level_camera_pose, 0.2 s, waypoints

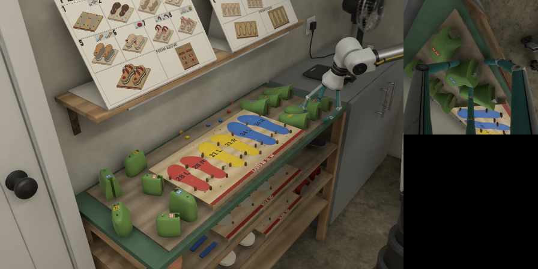R 418 752 1348, -24 94 24, -28 17 -95, 71, tips 0 -40 200, 39 22 200, -36 21 200. Base. Camera 785, -3 53 85, 100 5 0
R604688587476594524472517405071t500500500i500500500m500500500 B500500500

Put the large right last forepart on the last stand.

R604688587476594524472517405066t500507500i498500500
